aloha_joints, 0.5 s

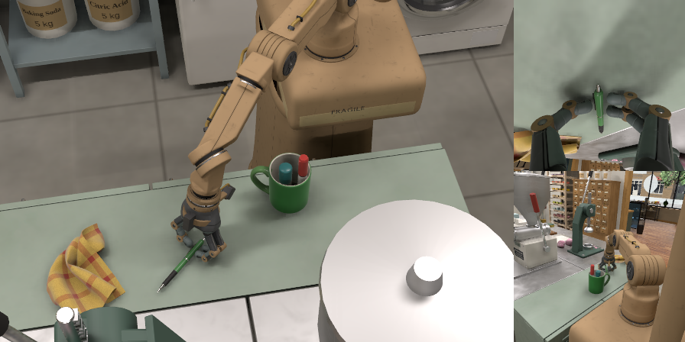R joints 41 79 36 -16 55 -100, 433 -331 1, 21 -21 -96, 71 71 0, 16, tips 0 -16 107, 10 15 108, -10 14 108. Torso joints 531. Camera 1200 -328 1295, -58 9 -81, 16 99 -1
[0.717, 1.387, 0.634, -0.282, 0.964, -1.745, 0.15, 0.000, -0.016, 0.107, 0.010, 0.015, 0.108, -0.010, 0.014, 0.108, 0.531]

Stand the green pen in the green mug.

[0.717, 1.390, 0.631, -0.284, 0.965, -1.745, 0.08, 0.000, -0.012, 0.107, 0.010, 0.011, 0.109, -0.010, 0.011, 0.108, 0.531]
